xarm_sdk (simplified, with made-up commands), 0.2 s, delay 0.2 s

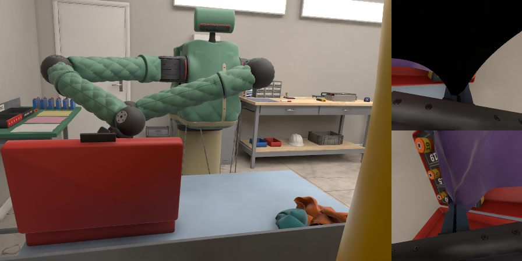R 769 -557 155, 6 -55 -83, 1 83 -55, 2. L 640 -556 155, 28 -53 -80, -1 -84 55, 3. Base. Camera 1623 -450 504, -95 23 -22, 22 97 4
right.set_servo_cartesian([768.7, -557.3, 155.4, -146.5, 3.4, -178.4])
right.set_gripper_position(19)
left.set_servo_cartesian([639.5, -555.8, 155.3, 145.5, -14.0, 8.7])
left.set_gripper_position(20)
base.move(0.0, 0.0, 0.0)

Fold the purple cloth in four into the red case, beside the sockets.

right.set_servo_cartesian([768.5, -525.5, 132.2, -150.0, 3.4, -178.8])
right.set_gripper_position(7)
left.set_servo_cartesian([638.6, -522.5, 131.0, 149.1, -14.2, 7.9])
left.set_gripper_position(5)
